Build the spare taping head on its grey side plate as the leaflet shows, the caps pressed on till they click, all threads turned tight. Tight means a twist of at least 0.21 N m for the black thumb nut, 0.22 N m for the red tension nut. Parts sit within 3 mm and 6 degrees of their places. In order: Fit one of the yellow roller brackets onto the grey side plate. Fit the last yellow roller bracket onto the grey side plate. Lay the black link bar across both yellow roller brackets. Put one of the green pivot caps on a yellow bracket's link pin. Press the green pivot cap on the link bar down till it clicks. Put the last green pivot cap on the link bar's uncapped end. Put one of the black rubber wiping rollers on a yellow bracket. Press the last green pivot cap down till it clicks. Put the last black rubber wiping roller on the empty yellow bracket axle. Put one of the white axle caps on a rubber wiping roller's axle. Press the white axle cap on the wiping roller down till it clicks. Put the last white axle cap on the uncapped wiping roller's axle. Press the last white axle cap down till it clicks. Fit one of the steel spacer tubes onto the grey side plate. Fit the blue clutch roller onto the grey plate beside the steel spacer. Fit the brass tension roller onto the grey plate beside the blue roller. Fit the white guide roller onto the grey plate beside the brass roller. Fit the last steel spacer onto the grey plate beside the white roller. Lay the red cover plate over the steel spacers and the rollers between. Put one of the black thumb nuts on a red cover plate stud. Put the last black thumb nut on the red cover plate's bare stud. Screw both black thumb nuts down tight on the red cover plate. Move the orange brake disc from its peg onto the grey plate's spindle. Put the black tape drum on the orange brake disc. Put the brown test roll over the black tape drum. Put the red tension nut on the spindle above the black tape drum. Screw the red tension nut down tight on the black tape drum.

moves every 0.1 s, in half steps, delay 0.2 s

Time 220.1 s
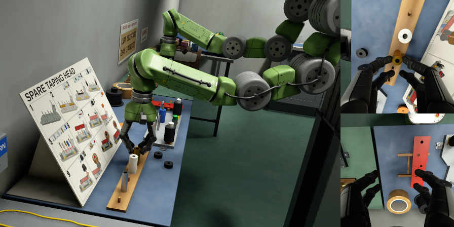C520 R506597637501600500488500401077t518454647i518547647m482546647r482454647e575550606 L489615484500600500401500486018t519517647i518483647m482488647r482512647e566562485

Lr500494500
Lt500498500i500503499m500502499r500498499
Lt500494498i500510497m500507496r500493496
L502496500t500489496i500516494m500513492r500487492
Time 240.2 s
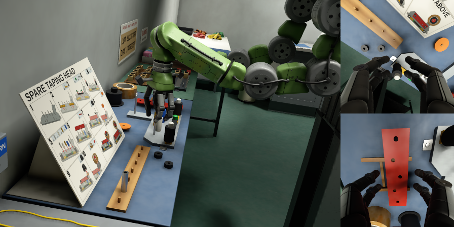C520 R504619615501600500488500401077t518454647i518547647m482546647r482454647e578562596 L501599509501600501450500586033t518524647i518475646m482475646r482525646e574555494

L483508391498512500500
L485510391498512502500
L485510391498512502500
L485510393498512500500
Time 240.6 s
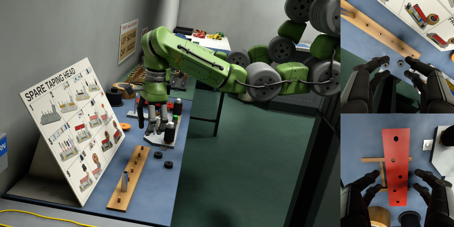C520 R504619615501600500488500401077t518454647i518547647m482546647r482454647e578562596 L497600485501600501458500591033t518524647i518475646m482475646r482525646e572554486

L485514393498512500500
L484516395500512502500
L485516403500510502500
L491516424498508502500
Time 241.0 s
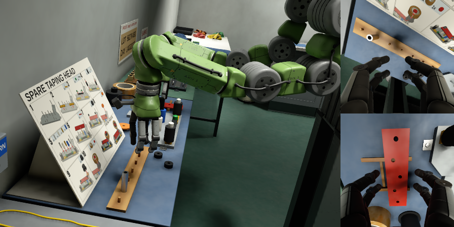C520 R504619615501600500488500401077t518454647i518547647m482546647r482454647e578563596 L493604461501600500467500594033t518524647i518475646m482475646r482525646e567552477

L495516450
L498508476498502502500
hold
hold
